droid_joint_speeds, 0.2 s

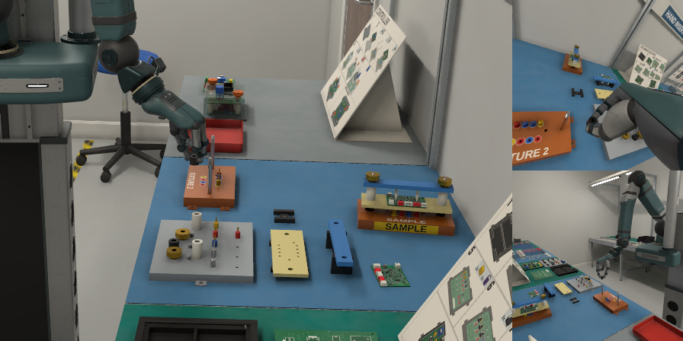R joints -65 31 143 -36 23, 213 396 116, -15 22 -96, 67 74 6, 4, tips 15 33 124, 16 59 125, 7 44 64. Torso joints 748. Base. Camera 1737 320 679, -93 12 -36, 11 99 4

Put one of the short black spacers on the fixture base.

[-0.54, -0.14, 0.05, 0.11, 0.02, 1.00, 0.000, 0.000, 0.000, 0.000, 0.000, 0.000, 0.000, 0.000, 0.000, 0.000, 0.000, 0.000, 0.00]
